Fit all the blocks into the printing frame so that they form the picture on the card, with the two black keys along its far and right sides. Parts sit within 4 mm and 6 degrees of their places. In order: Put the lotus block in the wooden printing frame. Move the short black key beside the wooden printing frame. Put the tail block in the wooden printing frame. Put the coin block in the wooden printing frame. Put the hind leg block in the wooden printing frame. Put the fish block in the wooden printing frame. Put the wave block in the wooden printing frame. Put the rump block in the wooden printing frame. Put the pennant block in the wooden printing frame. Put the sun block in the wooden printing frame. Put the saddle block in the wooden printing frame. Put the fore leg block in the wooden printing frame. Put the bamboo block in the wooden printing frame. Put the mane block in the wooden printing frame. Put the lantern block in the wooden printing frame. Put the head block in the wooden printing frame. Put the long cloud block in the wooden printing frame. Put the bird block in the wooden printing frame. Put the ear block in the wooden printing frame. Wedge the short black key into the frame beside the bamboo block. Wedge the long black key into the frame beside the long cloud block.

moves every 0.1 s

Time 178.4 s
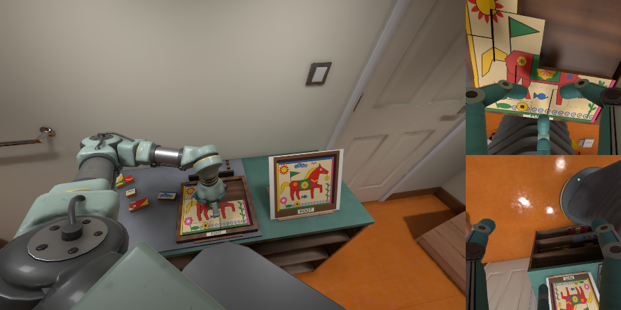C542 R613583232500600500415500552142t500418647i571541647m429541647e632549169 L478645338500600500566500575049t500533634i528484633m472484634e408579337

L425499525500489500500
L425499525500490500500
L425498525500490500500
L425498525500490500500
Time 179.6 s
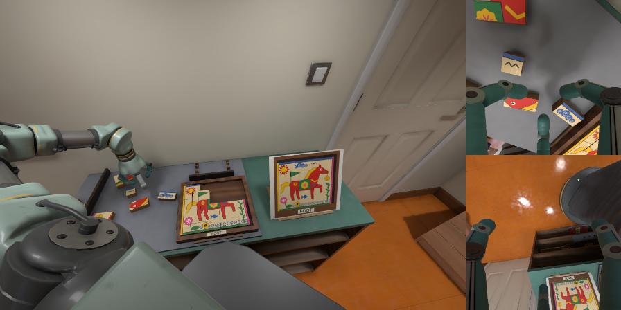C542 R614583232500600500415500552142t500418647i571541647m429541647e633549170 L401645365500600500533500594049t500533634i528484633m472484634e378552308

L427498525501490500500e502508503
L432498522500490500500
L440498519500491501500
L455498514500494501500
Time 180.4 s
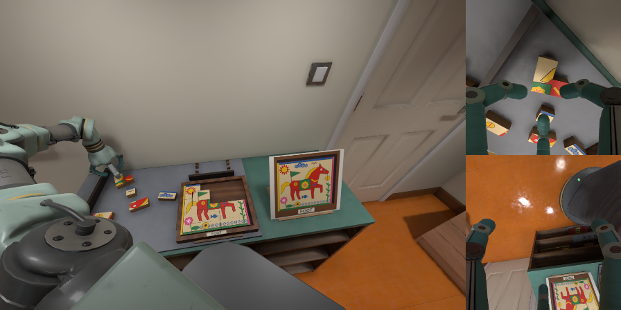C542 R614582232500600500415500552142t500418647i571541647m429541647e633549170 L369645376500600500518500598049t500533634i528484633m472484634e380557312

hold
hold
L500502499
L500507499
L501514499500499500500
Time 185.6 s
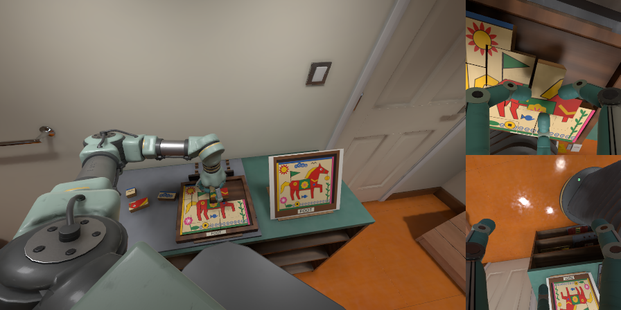C542 R613582232500600500415500552142t500418647i571541647m429541647e632549169 L482646351500600500559500580040t500531634i524487633m476487633e413580339

L499499499500500500500
hold
L499500498
L498503498500501500500
L498507498i494507496m506507496
L498511499
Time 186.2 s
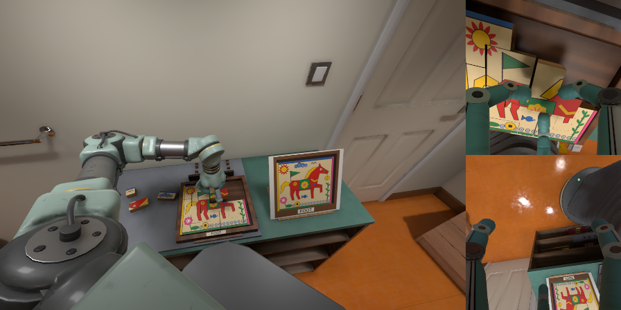C542 R613582232500600500415500552142t500418647i571541647m429541647e632549169 L482648351500600500560500580040t500531634i524487633m476487633e413580339

L499513500
L499513500
L499512499
L499510499
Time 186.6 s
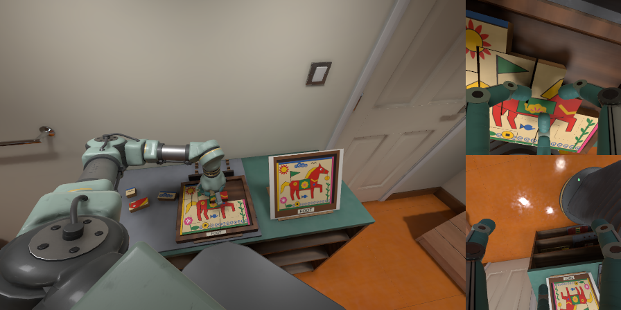C542 R613582232500600500415500552142t500418647i571541647m429541647e632549169 L482653351500600500560500580040t500531634i524488633m476488633e413582339

L498508498501500500500
L497505498
L496503496
L496500497
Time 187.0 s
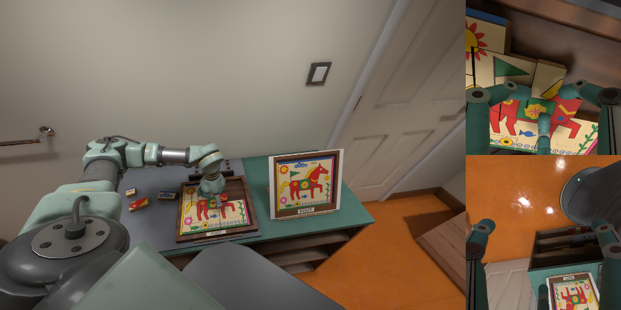C542 R613582232500600500415500552142t500418647i571541647m429541647e632549169 L481655351500600500560500580040t500531634i524488633m476488633e413584338

L497500497
hold
hold
Lt500493497i495505498m505504498
L498499499t500498499i498502500m502502500
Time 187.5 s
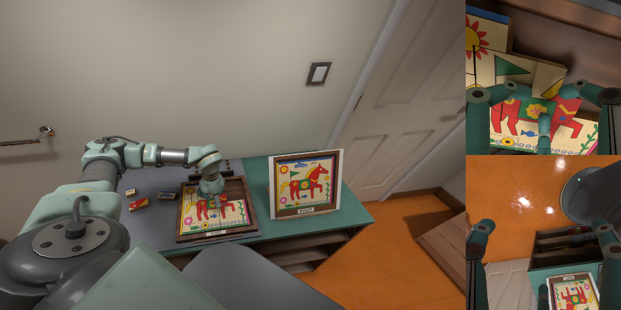C542 R613582232500600500415500552142t500418647i571541647m429541647e632549169 L480655350500600500560500580040t500532634i524488633m476488633e412583338

L498497499t500501500i501500500m499500500
L498494499t500501502i502499500m498499500
L493487498500498500500t500503505i504497500m497497500
L485481497500495500500t500504505m497498500
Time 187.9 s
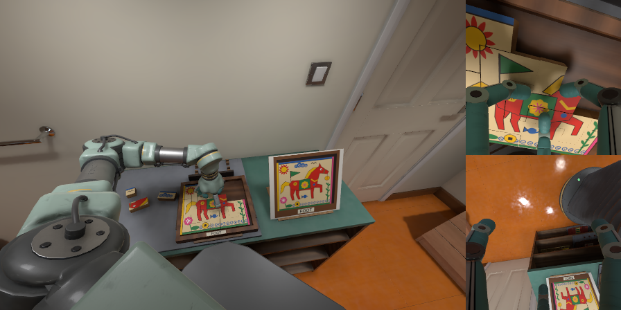C542 R613582232500600500415500552142t500418647i571541647m429541647e632549169 L479653350500600500559500581045t500534638i526487633m474487633e412583338

L469477495500490500500t500500499i505496502m495496502
L455477492500484500500i503497502
L440481489500479500500m498497502
L430486487500476500500t500498496i498500498m502500498
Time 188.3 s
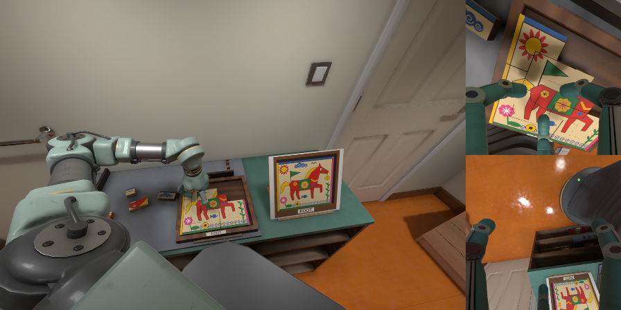C542 R613582232500600500415500552142t500418647i571541647m429541647e632549169 L464646347500600500543500590051t500533635i529484635m471483635e399575331

L425492486500474500500t500498498i497501499m503501499
L424496487500473500500t500496497i495503498m506503498
L424498486499473500500t500500501i499500500m501500500
L424499487499473500500t500498499i496502497m504502497
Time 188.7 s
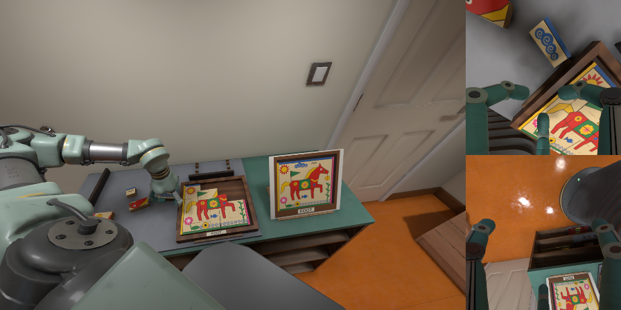C542 R614582232500600500415500552142t500418647i571541647m429541647e633549170 L438645343500600500512500599044t500531633i526485633m475485633e382560316

L424498486500473500500t500502501i502499500m498499500
L425498486500473500500t500501500i502499500m498499500e479458456
L424498486500473500500t500501500
L424498487500474500500
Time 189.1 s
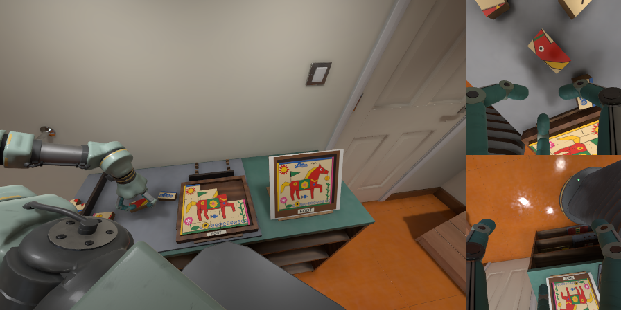C542 R614582232500600500415500552142t500418647i571541647m429541647e633549170 L412645339500600500480500598046t500531633i527485633m473484633e374544300

L424499487500474500500
L425499487500474500500
L431499487500475501500
L439498488501478501500
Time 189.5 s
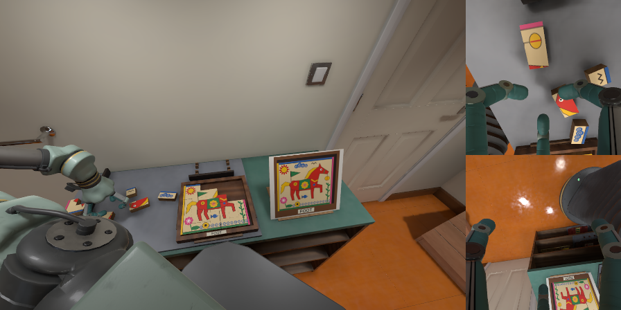C542 R614582232500600500415500552142t500418647i571541647m429541647e633549170 L387645334500600499451500587046t500531633i527485633m473484633e371536289

L455498491501484501500e496497483
L469498494500489500500
L484499497500495500500
hold
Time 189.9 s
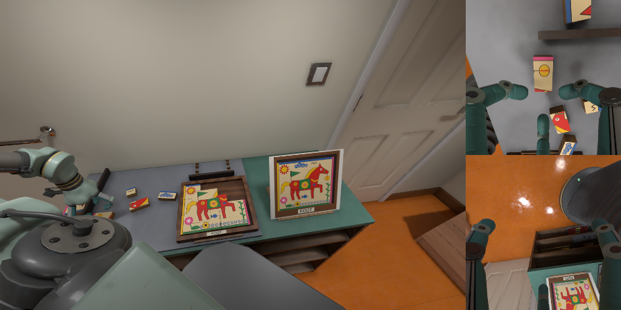C542 R614582232500600500415500552142t500418647i571541647m429541647e633549170 L376645333500600500440500580046t500531633i527485633m473484633e370535284

hold
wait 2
L500502499
L500507499
L501514499
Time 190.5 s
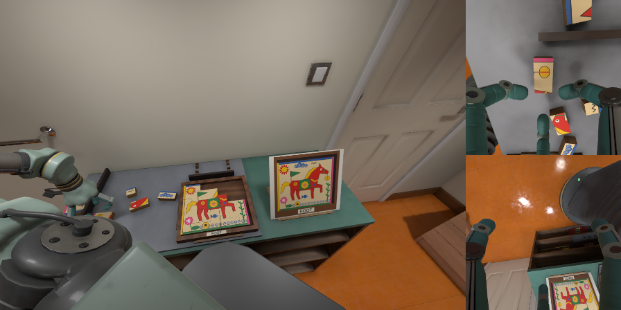C542 R614582232500600500415500552142t500418647i571541647m429541647e633549170 L376646333500600500440500580046t500531633i527485633m473484633e370536285

L501520499
L501523499
L500523500
L500520500
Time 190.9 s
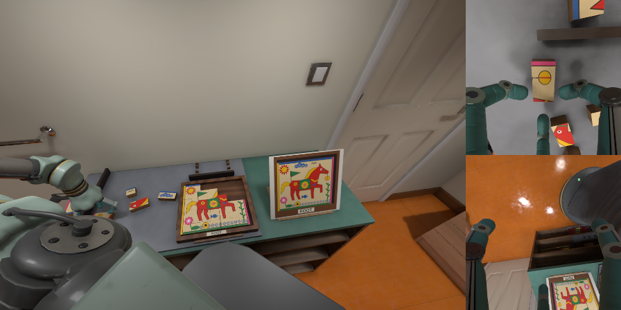C542 R614582232500600500415500552142t500418647i571541647m429541647e633549170 L376653333500600500440500580046t500531633i527485633m473484633e370540289

L500516499
L501511499
L500507498
hold
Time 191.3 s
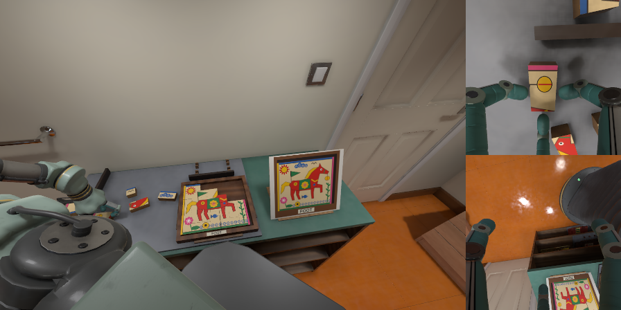C542 R614582232500600500415500552142t500418647i571541647m429541647e633549170 L376658333500600500440500580046t500531633i527485633m473484633e371543291

L500501499
hold
Lt500497500i496502500m504502500
Lt500489500i489506500m510506500
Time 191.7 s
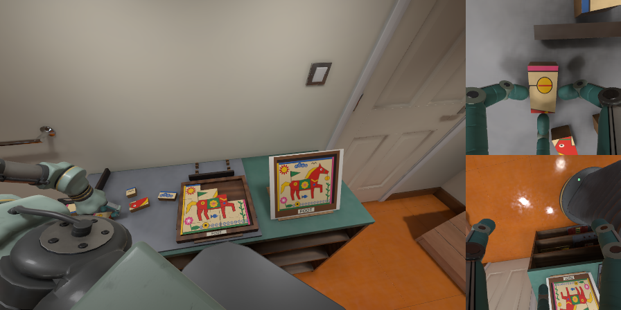C542 R614582232500600500415500552142t500418647i571541647m429541647e633549170 L376659333500600500440500580043t500530633i525485633m475485633e371543292

Lm510506500
Lt500499499i500500499m500500499
Lt500498497i497503496m502501497
Lt500495495i494505494m504503495
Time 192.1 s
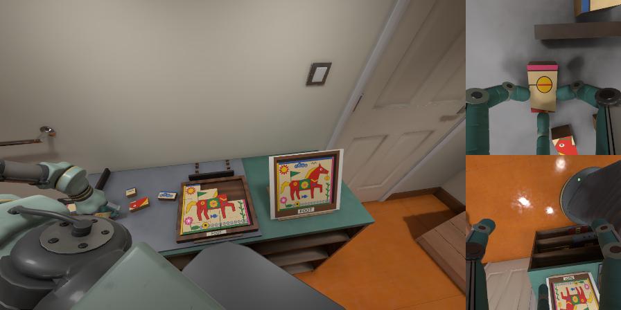C542 R614582232500600500415500552142t500418647i571541647m429541647e633549170 L376659333500600500440500580038t500527633i523485633m478487632e371543292

Lm505503497
Lt500493497i492507495m506503498
hold
hold
L500496499m505503498
